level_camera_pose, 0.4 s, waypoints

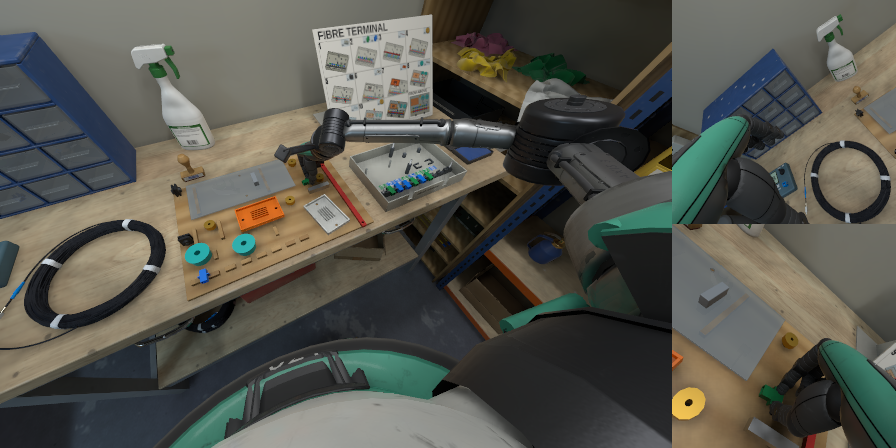R -67 441 467, -1 100 -1, -50 0 86, 0, tips 15 35 124, 16 58 125, 7 44 72, -10 40 64, -21 39 58. L -463 64 133, 1 100 0, 45 0 -89, 96, tips 15 12 123, 21 -106 124, 4 -106 125, -13 -107 122, -28 -104 102. Base. Head -18 52. Camera 1365, 1 82 57, 100 -2 0
R483610367499600499450500586000t500500500i500500500m500500500r500500500l500500500 L384516283501600500545500411096t500500500i500500500m500500500r500500500l500500500 B500500500 E500500

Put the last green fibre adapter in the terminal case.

R483606367499600499450500586000t502516495i503485494m500500495r500500495l501500497 L384516283500600501545501411096
